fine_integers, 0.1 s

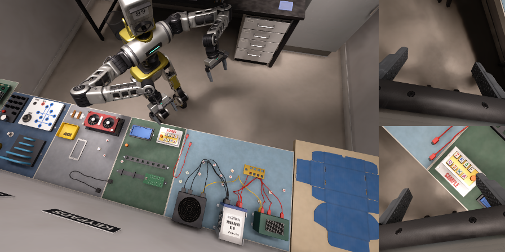R 447 -202 1054, 44 0 -90, 0 -100 0, 110. L 450 198 1055, 44 0 -90, 0 -100 0, 110. Base. Camera 842 -341 1935, -28 20 -94, 68 74 -5
44679,-20204,105419,-30588,34,-7100,11000,44958,19764,105543,30586,-40,7068,11000,0,0,0

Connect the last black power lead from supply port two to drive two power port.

44809,-20142,105330,-30614,40,-7079,11000,45003,19856,105542,30572,-45,7064,11000,-3601,169,-646
